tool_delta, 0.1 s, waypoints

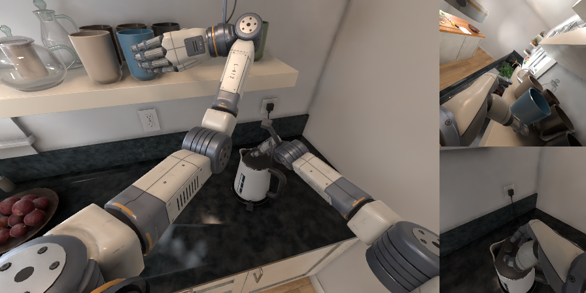R 142 449 493, -51 76 40, 62 0 79, 21, tips 15 21 124, 15 72 126, 6 43 75, -10 40 66, -21 39 59. L -152 103 491, -74 23 64, 65 -1 76, 96, tips 15 12 123, 21 -106 124, 4 -106 125, -13 -107 122, -28 -104 102. Camera 707, 0 66 75, 100 0 0

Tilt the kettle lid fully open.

R490504518499501501501t500500500i500500500m500500500r500500500l500499501 L501499500500501500500t500500500
